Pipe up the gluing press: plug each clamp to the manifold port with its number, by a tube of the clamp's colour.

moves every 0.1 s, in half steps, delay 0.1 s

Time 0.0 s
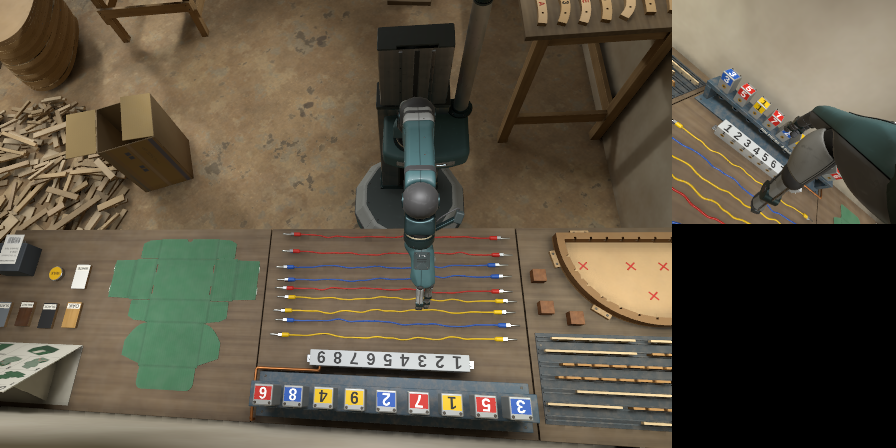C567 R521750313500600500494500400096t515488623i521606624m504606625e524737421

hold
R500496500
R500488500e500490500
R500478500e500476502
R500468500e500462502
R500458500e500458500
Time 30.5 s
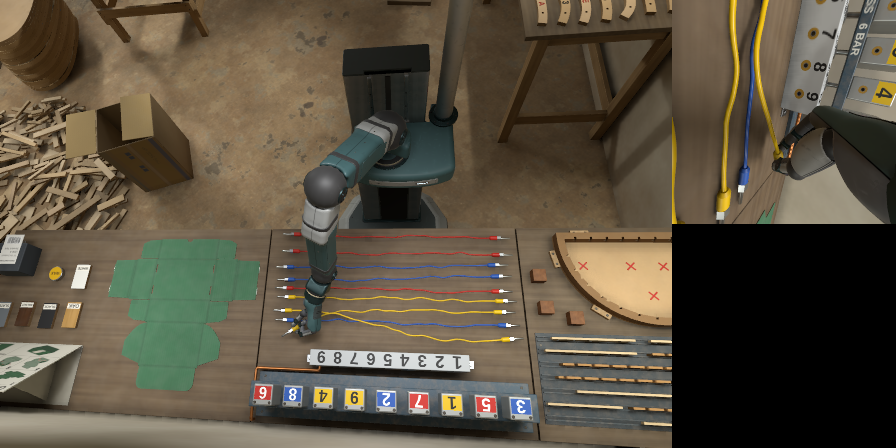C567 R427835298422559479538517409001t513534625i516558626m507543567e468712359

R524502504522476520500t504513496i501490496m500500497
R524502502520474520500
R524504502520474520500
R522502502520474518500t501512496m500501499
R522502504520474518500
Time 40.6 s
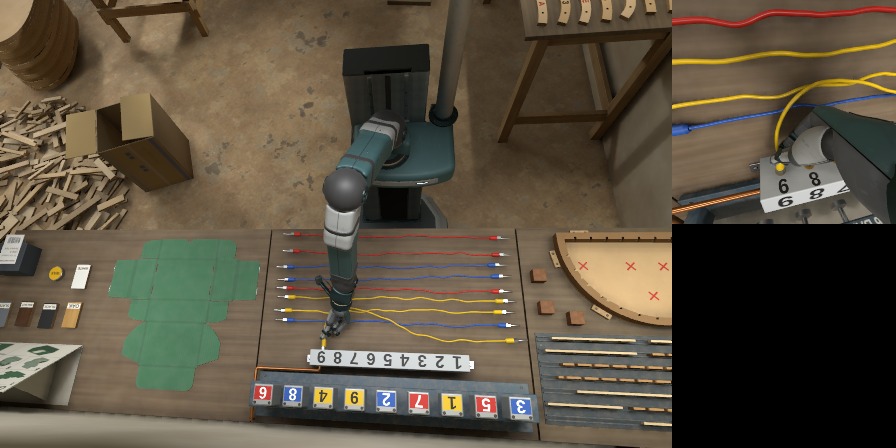C567 R448837292437534430550587498000t517542626i516553626m506545562e479710356

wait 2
Rt501528488i505474488m500500501
Rt500512495i502489495m500499505
Rt499493498i500506499m500497508
Rt499486499i499513500m500499507
Rt498484498i498514499m500501505
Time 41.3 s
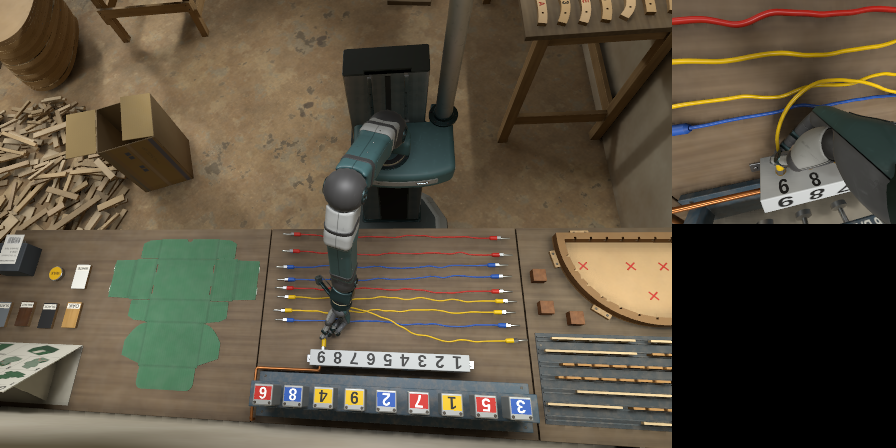C567 R448837292437534430549587498000t516537624i517557625m506543570e479710356

Rt498488499i498513499m500501505
Rt499496500i499505500m500500502
Rt500500501i500500501m500500502
Rm500500501
hold
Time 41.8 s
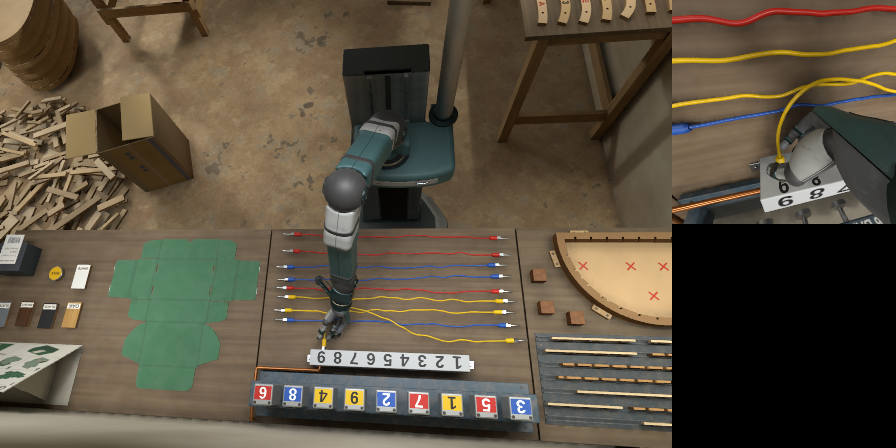C567 R448837292437534430549587498013t515527625i515567626m506544574e479710356

R510492504500498500500t500501500
R528480510500496500500i500499500
R536462522500498498500
R528446538498504496500
R510448540494514492500
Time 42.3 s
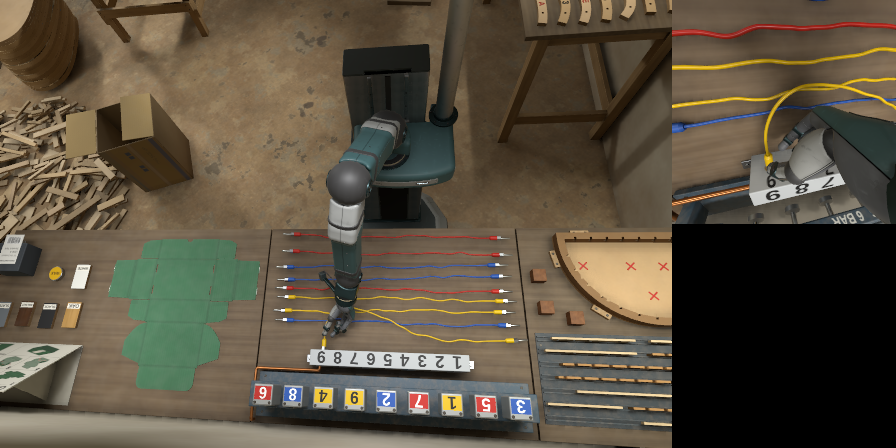C567 R454830296438535429551586498012t515528625i515566626m506544574e483703360

R494464528490524486500
R482480514488530482500
R478490506488532482500
R476492504486530482500
R476494502486530482500
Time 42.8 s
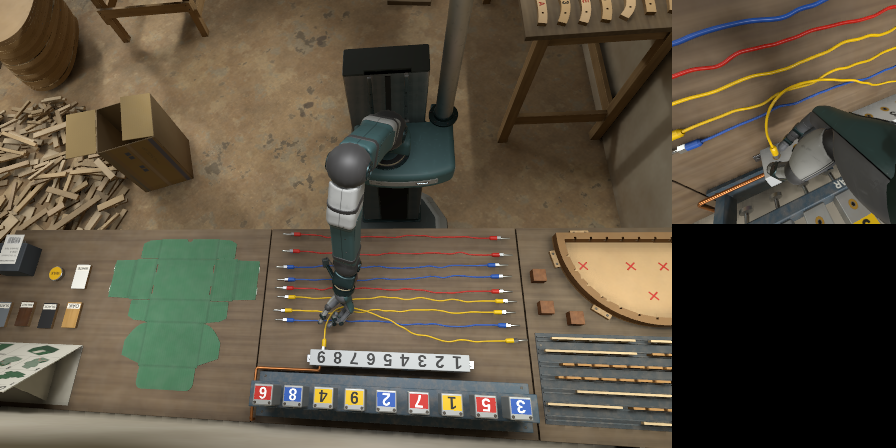C567 R450825301428538442559577476012t515528625i515566626m506544574e482698364

R474496502486530482500
R474496502486530480500
R476494502486530480500
R476494502486530480500
R474494502486530482500
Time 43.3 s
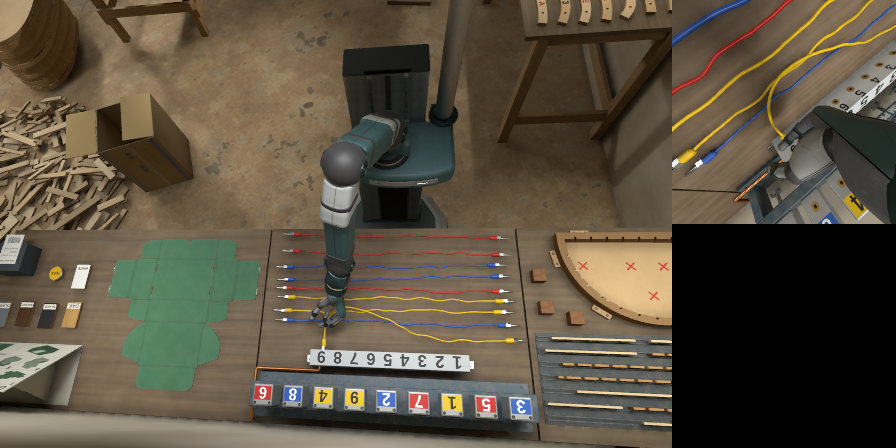C567 R443824302421545458561562451012t515528625i515566626m506544574e480698366

R474496502484530482500
R474496502484530480500
R474494502484530480500
R474494502484528480500
R474494502484528482500
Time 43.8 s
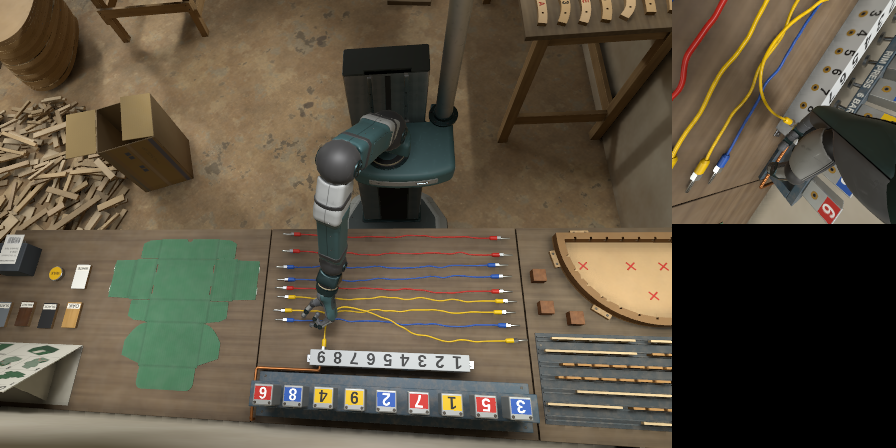C567 R437823303420554472554543428012t515528625i515566626m506544574e477698367

R474494502484528480500
R474494502484528480500
R474496502482528480500
R474498504482528482500
R472498504482528482500
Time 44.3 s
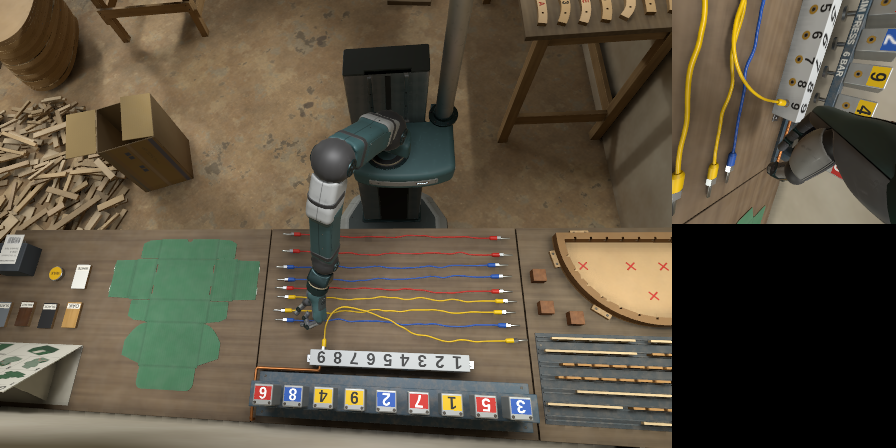C567 R430822304425564483539523411012t515528625i515566626m506544574e473698368

R472500504482528480500
R472504502482528480500
R472510504482526482500
R472516504482524482500
R474522504484522484500
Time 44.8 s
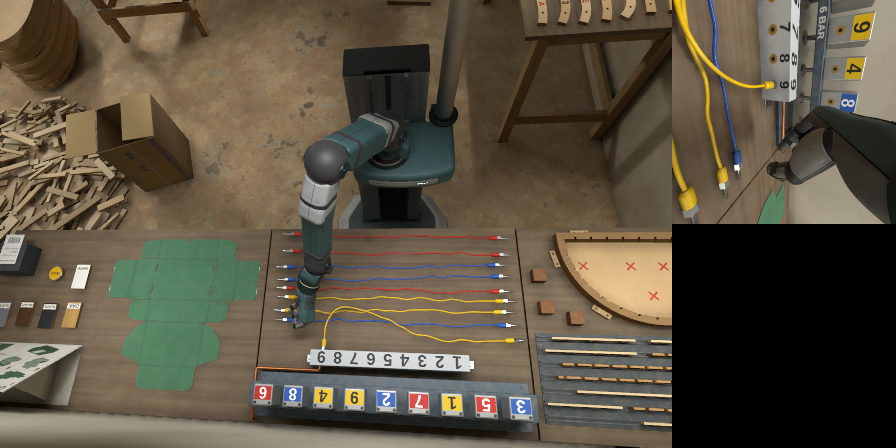C567 R423824305433574490518503402012t515528625i515566626m506544574e469701368

R476530504486520486500
R478538504490516490500
R484540504492510494500
R488534502494506496500
R494522502498504498500
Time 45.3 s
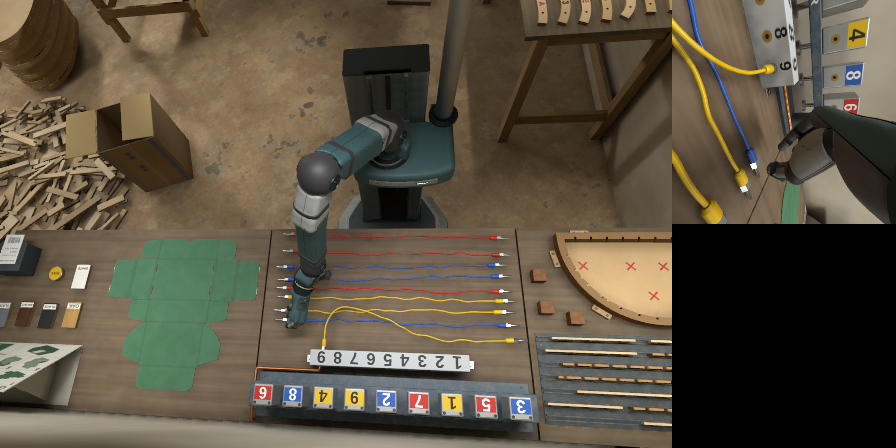C567 R419833306439578491506493400012t515528625i515566626m506544574e464709365

R496510500
hold
hold
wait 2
R500516502500502498500
R500530502500504496500
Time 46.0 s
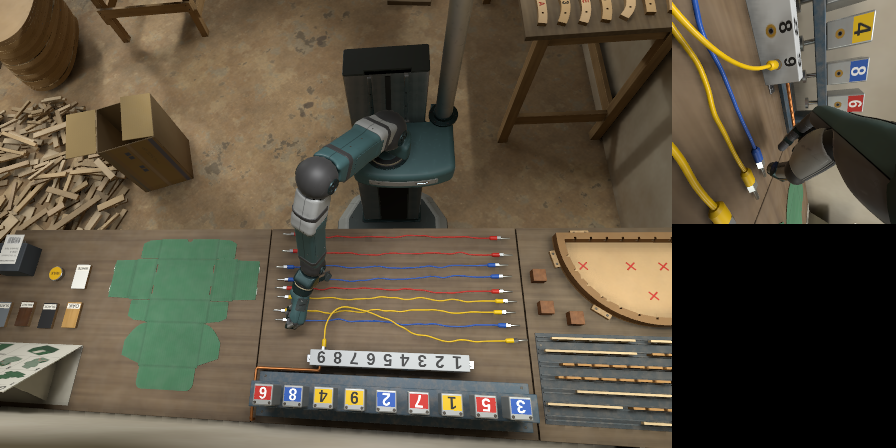C567 R418835306439579491505493400012t515528625i515566626m506544574e463711364

R500538502500502496500
R500534500500502498500
R500528500
R502522500
R502512500
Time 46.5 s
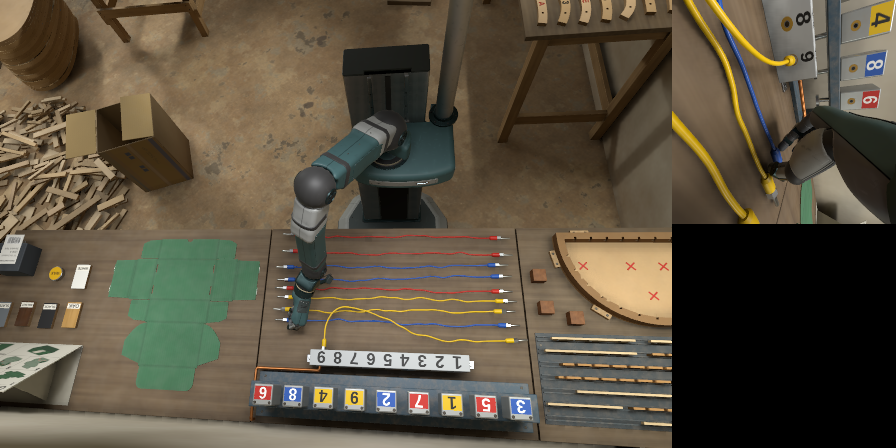C567 R418843306441580492503493400011t513529624i515566626m506544574e461717361

hold
Rt504499500
R500508498
R500510498t504503501i500494500
R502516498t503503501
R502520498t503503501i500494500
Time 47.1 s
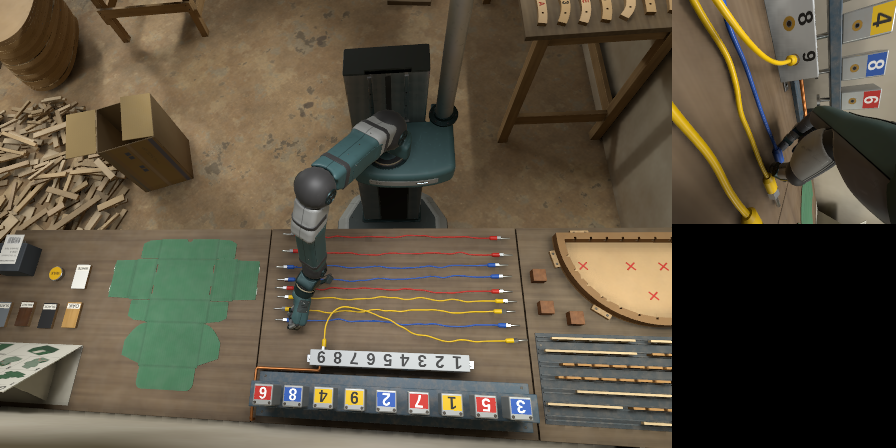C567 R418843306441580492503493400008t512531624i515563626m506544574e460717361

R502522498t504505500i501493499
Rt504505500i501492499
Rt504506500i501492499
Rt504507500i501492499
Rt504506499i501492498
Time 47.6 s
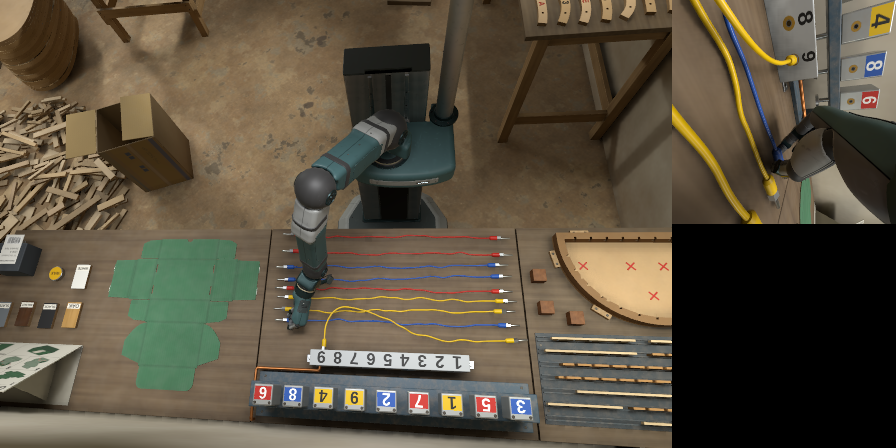C567 R418843306440579491503491400004t511533625i515560627m506544574e460718361

R502520500t506514495i503485494m500500497
R504504500508496500500t506521492i504478491
R508484500512492502500t506522491i504477490m500500497
R514456500516484508500t505521492m500500497
R518434500520480512500t504518494i502480492m500500497
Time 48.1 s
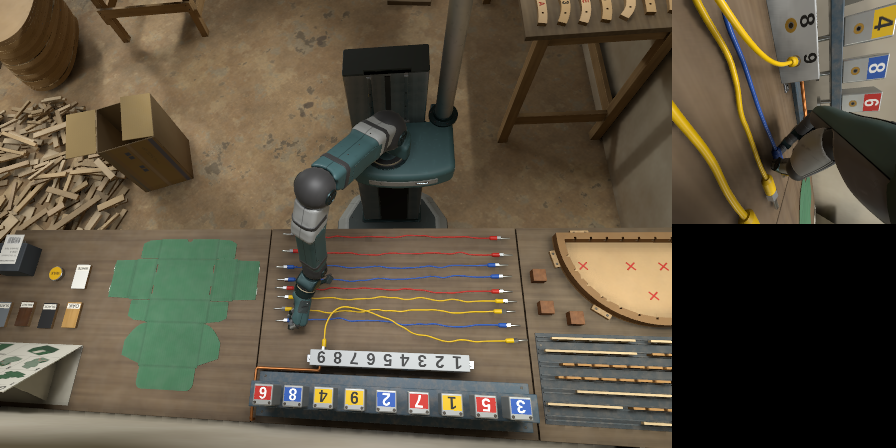C567 R419841306439579493507496400000t512536624i519558626m506544571e463713362

R522438502522476514500t504511497i497487495m500500497
R524450502524472516500t506509498i498489496m500500497
R526464504524472516500t506511497i502490497m500500497
R528474506522472516500m500500497
R530482506522470516500t502512496m500500497
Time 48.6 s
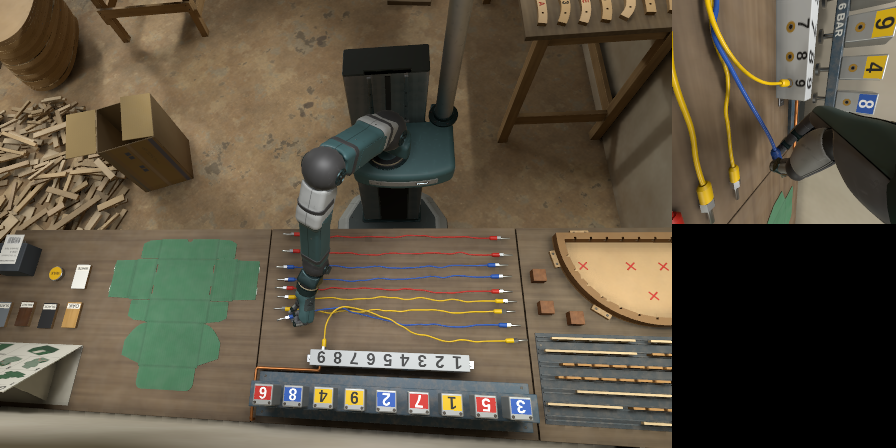C567 R425828307430571492528518406002t514533625i517558626m506544566e470701367

R530486506522470516500
R530488506522470516500t501512496m500501498
R530488508520470514500
R530488506520470514500
R530490506520468514500
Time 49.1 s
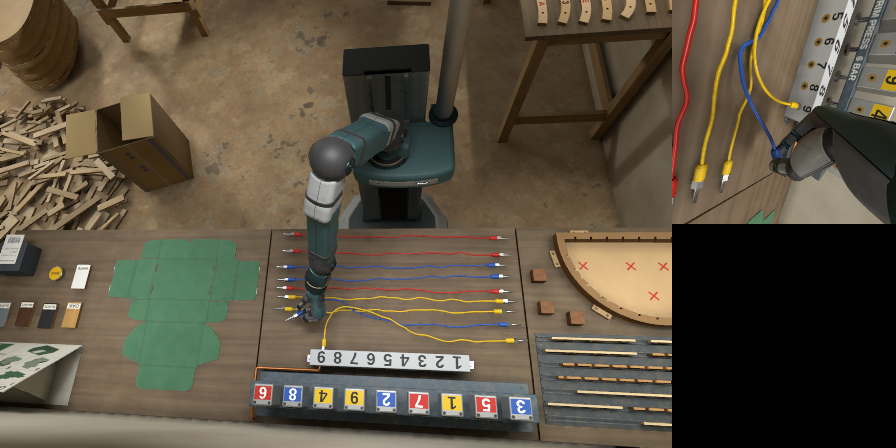C567 R432824308424563485548539422003t514534625i517558626m506545563e475697369

R532492506520468514500
R532494504518468514500
R534496504518468514500
R536498502518466514500
R538500500518466512500
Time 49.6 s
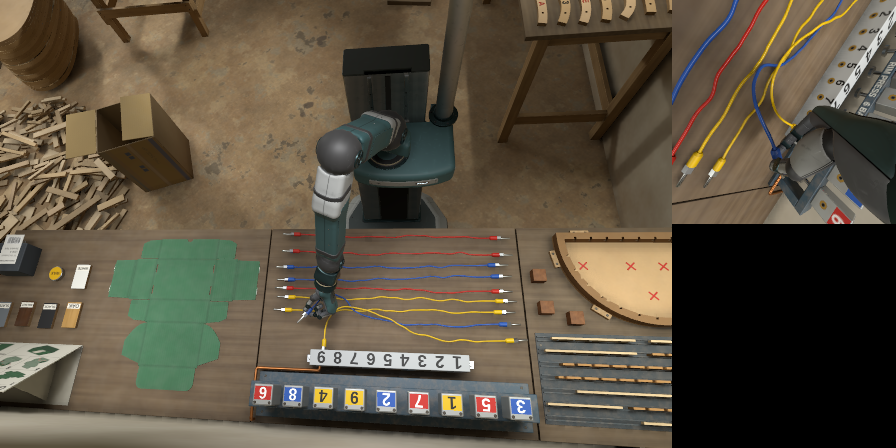C567 R440822309422557472561558446003t514534624i517558626m506545563e479694371

R540502498516466512500
R544506494514466512500
R548512492514464512500t501511497m500500499
R550520488514464510500
R552524484512466510500
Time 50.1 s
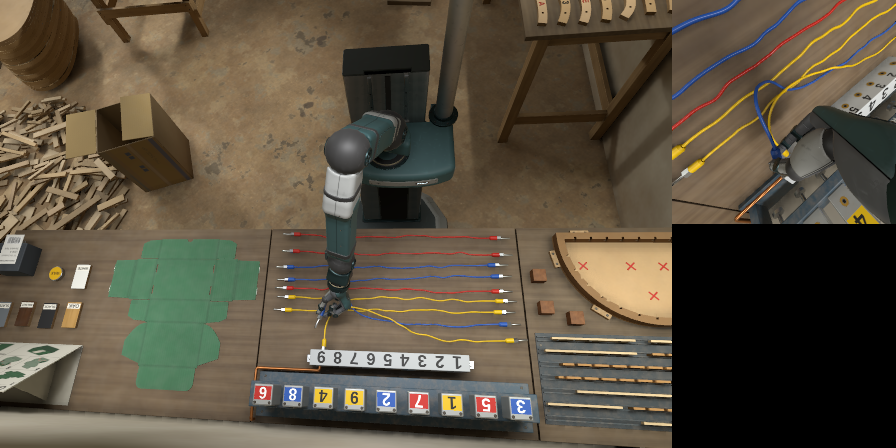C567 R452823307427553456566571475003t513534625i517558626m506545563e484694368

R548532476510468508500t501514496i501487496
R540538470508472508500t502516495i502485495
R526544468506480504500t503518494i503484494
R514544470504490502500t504520493i503482492
R508534476t505522492i503480491
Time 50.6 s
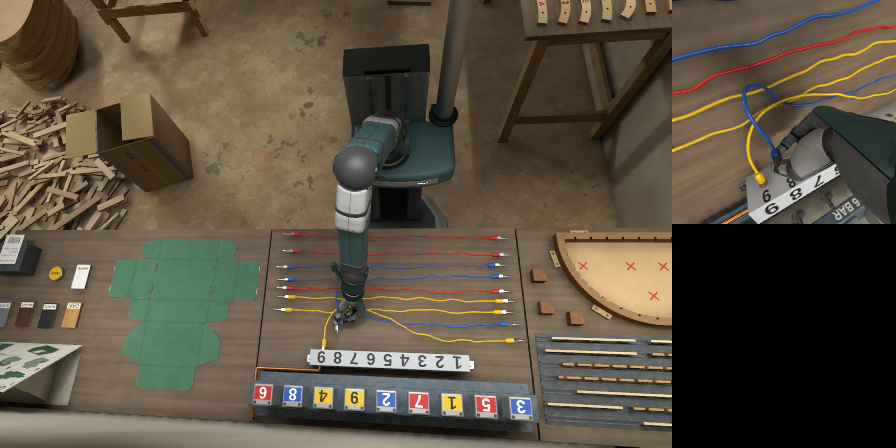C567 R461833300435552444565576496002t511534624i518557626m507545562e487702360

R504524482500498500500t505520493i501483493
R502512490t505514496i498490496
Rt508510498i495492497
hold
hold
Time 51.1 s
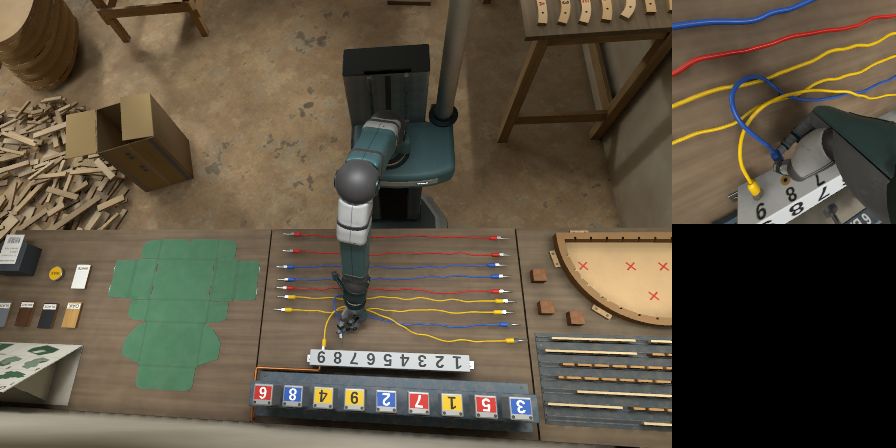C567 R462837297436552444565576497002t511534624i516557626m507545562e487705357

Rt504511497
hold
hold
hold
hold
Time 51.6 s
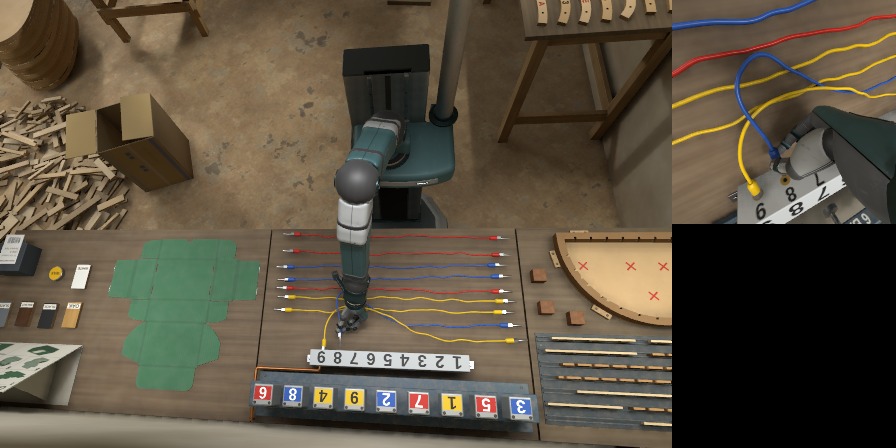C567 R462837297436552444565576497002t514534625i516557626m507545562e487705357

R498498494t502514495i502487495
R496498488t502515495
R498498486
R500500488
R502502490
